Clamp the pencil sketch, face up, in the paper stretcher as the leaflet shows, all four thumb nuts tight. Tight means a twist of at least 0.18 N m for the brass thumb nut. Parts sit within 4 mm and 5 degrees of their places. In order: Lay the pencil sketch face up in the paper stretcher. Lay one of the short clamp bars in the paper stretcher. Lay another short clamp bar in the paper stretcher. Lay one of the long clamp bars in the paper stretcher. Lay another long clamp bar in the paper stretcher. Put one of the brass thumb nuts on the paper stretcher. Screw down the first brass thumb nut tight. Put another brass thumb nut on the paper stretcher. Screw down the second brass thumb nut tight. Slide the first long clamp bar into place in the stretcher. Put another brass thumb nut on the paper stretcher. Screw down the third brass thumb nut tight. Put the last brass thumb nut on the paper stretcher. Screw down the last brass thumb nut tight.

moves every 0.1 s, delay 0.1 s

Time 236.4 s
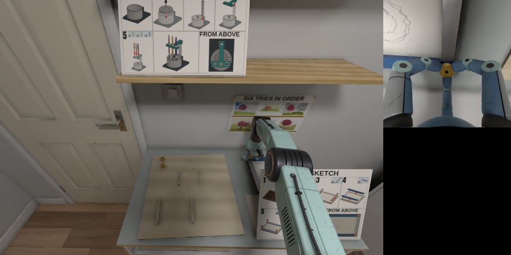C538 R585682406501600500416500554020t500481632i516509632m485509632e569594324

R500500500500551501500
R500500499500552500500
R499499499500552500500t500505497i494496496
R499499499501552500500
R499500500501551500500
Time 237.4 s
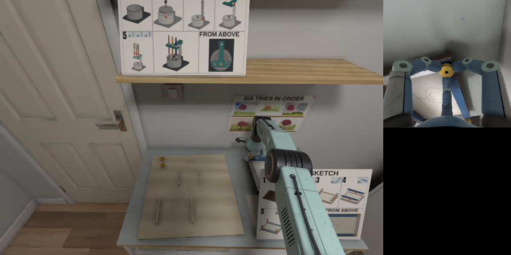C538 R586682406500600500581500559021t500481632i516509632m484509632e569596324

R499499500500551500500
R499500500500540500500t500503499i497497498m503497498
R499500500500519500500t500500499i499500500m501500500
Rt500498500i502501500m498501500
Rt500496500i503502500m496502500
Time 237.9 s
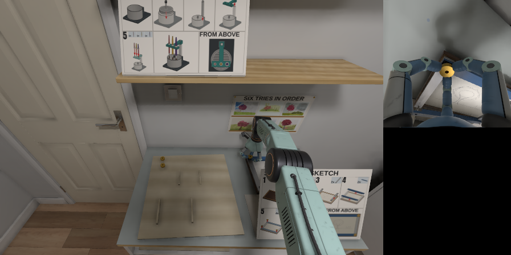C538 R586682406500600500600500497022t500480632i516510633m484510632e569595324

Rt500496500i503502499
R499500500
Ri502501500m498501500
hold
R501500500500489500500
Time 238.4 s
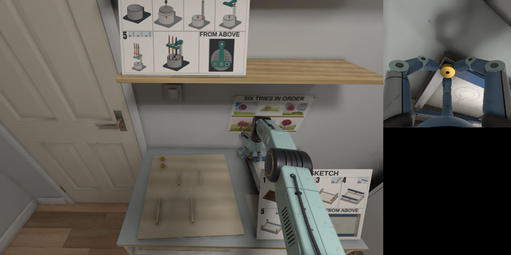C538 R585682406500600500600500498031t500476632i520512632m480511632e569595324

R500500500500468500500i501500500
R500500500500454500500
R500500501500449500500
R500500501500448500500
R500500500500449500500
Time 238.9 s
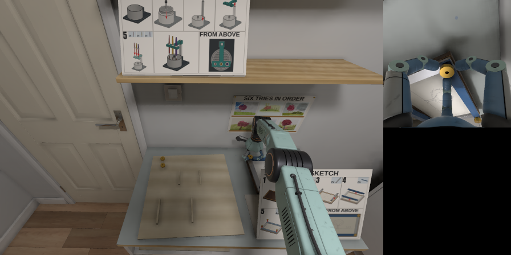C538 R585682406500600500571500570032t500476632i521512632m479512632e569595324

R500500500500449500500
R500500500500449499500
R500500500500449499500
R499500500499448500500
R500500500499449500500
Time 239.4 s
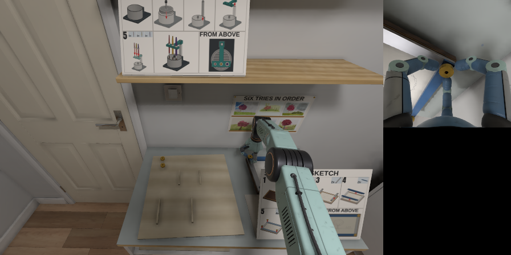C538 R585682406500600500492500600032t500476632i521512632m479512632e569594324

R500500500500449500500
R500500499500449499500
R500500499500449499500
R499500500500449500500
R500500501500448500500
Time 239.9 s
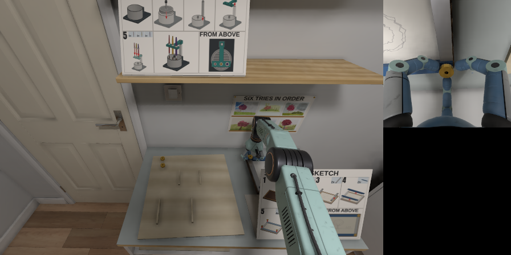C538 R585682406500600500414500551032t500476632i521512632m479512632e569594324

R500500500500448499500
R500500500500449499500
R500499500500449500500
R500500500499449500500
R500500500500449499500
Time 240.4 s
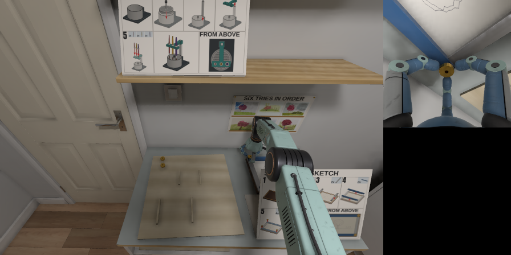C538 R585682406500600500410500457032t500476632i521512632m479512632e569594324

R500500499500449499500
R500499499500460500500
R500500500500481500500
hold
hold
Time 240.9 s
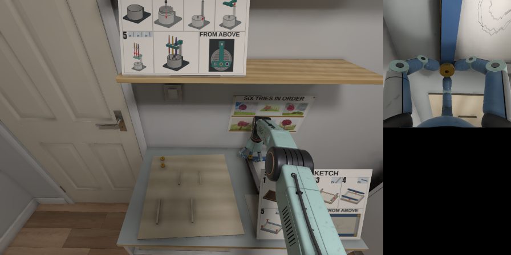C538 R585682406500600500455500411032t500476632i521512632m479512632e569593324

Rt500505500i496498500m504498500
hold
Rm504498500
Rt500499500i500499500m501500500
Rt500501499i497498498m503498498
Rt500504497i493496495m506496495
hold
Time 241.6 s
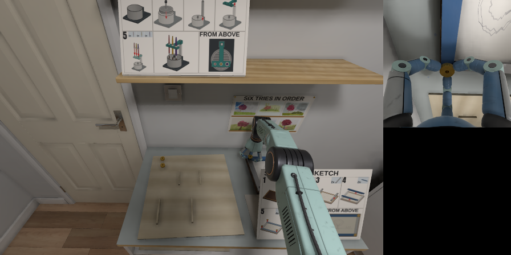C538 R585682406500600500454500411024t500479632i518510632m484509632e569593324

Rm504497497
Rt500505498i494497497m505497498
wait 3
R500500500500521500500
R500500500500543500500
R500500500500551501500t500505498i493496497m505496497
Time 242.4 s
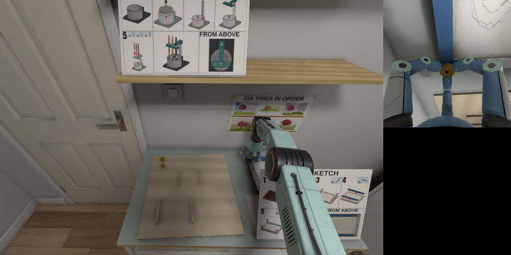C538 R585682406500600500436500423021t500480631i517509631m485509631e569594324

R499500500500551501500t500506497i492496496m506496496
R499500500500552500500t500507497i491495495m507495495
R500500500500552500500t500507496i491495494m508495494
R500500500500551500500m508495495
R500500500500551500500
